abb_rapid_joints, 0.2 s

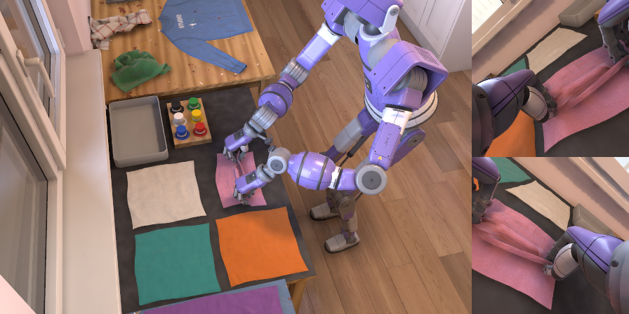R joints 54 6 -51 85 -3 -79 56, 537 12 -2, 1 0 -100, 99 -10 1, 6, tips 16 32 123, 21 49 124, 4 57 124, -13 49 122. L joints 54 38 -47 94 25 -59 38, 550 181 0, 1 0 -100, -99 10 -1, 3, tips 15 -32 123, 20 -46 124, 4 -55 124, -13 -48 122. Torso joints 454. Base. Camera 840 1077 1392, -17 -60 -78, -96 28 -1
T_ROB_R: MoveAbsJ [54.4,6.3,-50.6,84.9,-3.2,-78.6,56.1], vmax, fine, tool0;
T_ROB_R: g_MoveTo 5.9;
T_ROB_R: Set_thumb [15.7,32.0,123.2];
T_ROB_R: Set_index [20.7,49.3,124.4];
T_ROB_R: Set_middle [4.0,56.6,124.3];
T_ROB_R: Set_ring [-13.0,49.2,122.0];
T_ROB_L: MoveAbsJ [53.7,37.8,-46.7,93.9,24.8,-59.4,38.3], vmax, fine, tool0;
T_ROB_L: g_MoveTo 3.3;
T_ROB_L: Set_thumb [14.8,-32.3,123.3];
T_ROB_L: Set_index [20.4,-45.8,124.0];
T_ROB_L: Set_middle [4.0,-55.5,124.2];
T_ROB_L: Set_ring [-13.0,-47.6,122.1];
Set_torso [454.3];
Set_base [0.0,0.0,0.0];

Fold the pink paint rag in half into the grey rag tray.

T_ROB_R: MoveAbsJ [54.2,6.3,-50.7,84.4,-3.1,-78.6,56.1], vmax, fine, tool0;
T_ROB_R: Set_thumb [15.3,30.7,123.5];
T_ROB_R: Set_index [20.8,47.7,124.3];
T_ROB_R: Set_middle [4.0,54.8,125.2];
T_ROB_R: Set_ring [-12.0,47.7,121.9];
T_ROB_L: MoveAbsJ [53.6,37.9,-46.8,93.6,24.8,-59.3,38.2], vmax, fine, tool0;
T_ROB_L: g_MoveTo 14.6;
T_ROB_L: Set_thumb [14.9,-29.3,124.3];
T_ROB_L: Set_index [20.9,-63.7,124.9];
T_ROB_L: Set_middle [4.0,-65.5,125.2];
T_ROB_L: Set_ring [-13.0,-62.2,122.1];
Set_base [0.2,0.0,0.0];
